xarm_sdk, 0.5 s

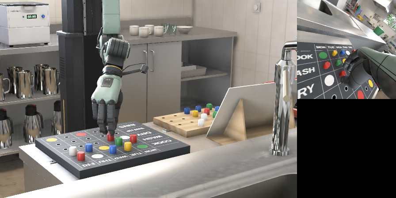R 554 -277 45, 0 0 -100, 64 -77 0, 29, tips 19 32 148, 31 80 150, 8 80 149, -13 50 71. Camera 1855 -1032 511, -80 55 -24, 57 82 1
arm.set_servo_cartesian([554.0, -277.5, 44.6, 179.9, 0.0, 39.9])
arm.set_gripper_position(212)
arm.move_thumb(19.1, 32.1, 147.8)
arm.move_index(31.3, 80.0, 149.8)
arm.move_middle(8.0, 80.0, 149.2)
arm.move_ring(-13.5, 49.8, 70.7)

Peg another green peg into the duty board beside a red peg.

arm.set_servo_cartesian([549.5, -178.0, 66.7, 180.1, 0.0, 40.0])
arm.set_gripper_position(227)
arm.move_thumb(19.1, 31.3, 148.8)
arm.move_index(30.4, 80.3, 149.9)
arm.move_middle(8.0, 81.0, 150.2)
arm.move_ring(-13.5, 48.7, 78.7)
